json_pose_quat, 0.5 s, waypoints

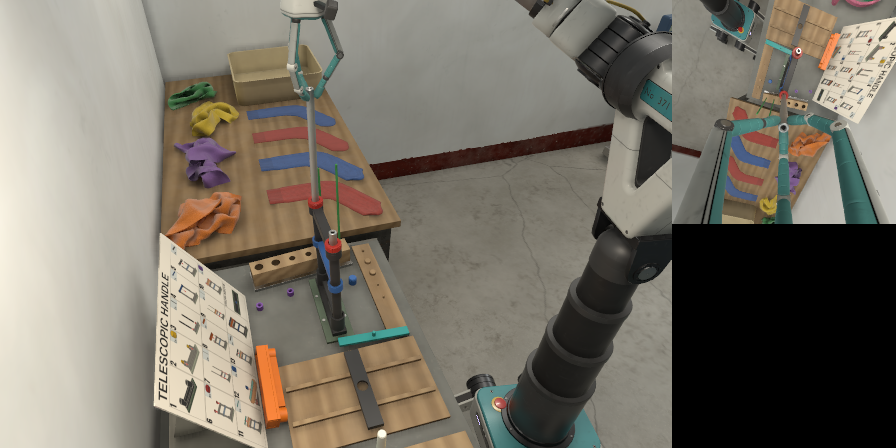R 586 -254 557, 1 -1 -100, 100 -3 1, 11, tips 0 -12 199, 10 6 199, -11 6 199. Base. Camera 610 594 951, -6 -76 -65, -100 10 -2
{"arm": {"position": [0.586, -0.254, 0.557], "rotation": [0.005, 0.719, 0.695, 0.000], "gripper": 0.011, "thumb": [0.000, -0.012, 0.199], "index": [0.010, 0.006, 0.199], "middle": [-0.011, 0.006, 0.199]}, "base": [0.000, 0.000, 0.000]}

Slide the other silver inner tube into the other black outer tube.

{"arm": {"position": [0.586, -0.254, 0.385], "gripper": 0.000, "thumb": [0.000, -0.007, 0.198], "index": [0.004, 0.002, 0.197], "middle": [-0.004, 0.002, 0.196]}}
